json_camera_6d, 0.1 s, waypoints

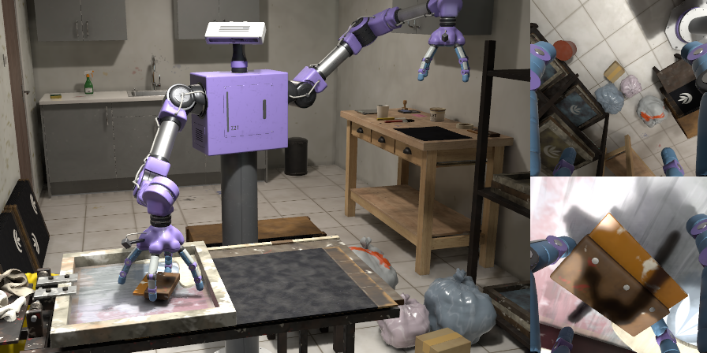R -306 310 1820, -4 97 24, 10 -24 97, 143, tips 0 -82 180, 115 0 177, 0 80 180, -115 0 177. L 675 -381 2352, 1 97 25, -90 11 -42, 195, tips 0 110 179, 110 0 179, 0 -110 179, -110 0 179. Camera 795, -1 -97 -25
{"right": {"position": [-0.306, 0.310, 1.820], "rotation": [-0.994, -0.065, 0.083, 0.096, -0.236, 0.967], "gripper": 0.143, "thumb": [0.000, -0.082, 0.180], "index": [0.115, 0.000, 0.177], "middle": [0.000, 0.080, 0.180], "ring": [-0.115, 0.000, 0.177]}, "left": {"position": [0.675, -0.381, 2.352], "rotation": [0.436, 0.220, -0.873, -0.900, 0.114, -0.421], "gripper": 0.195, "thumb": [0.000, 0.110, 0.179], "index": [0.110, 0.000, 0.179], "middle": [0.000, -0.110, 0.179], "ring": [-0.110, 0.000, 0.179]}}

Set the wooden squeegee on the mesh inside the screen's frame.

{"right": {"position": [-0.321, 0.294, 1.806], "rotation": [-0.994, -0.065, 0.083, 0.097, -0.235, 0.967], "gripper": 0.129, "thumb": [0.000, -0.052, 0.176], "index": [0.115, 0.000, 0.177], "middle": [0.000, 0.036, 0.172], "ring": [-0.116, 0.000, 0.177]}, "left": {"position": [0.675, -0.381, 2.352], "rotation": [0.436, 0.220, -0.873, -0.900, 0.113, -0.421], "gripper": 0.195, "thumb": [0.000, 0.110, 0.179], "index": [0.110, 0.000, 0.179], "middle": [0.000, -0.110, 0.179], "ring": [-0.110, 0.000, 0.179]}}
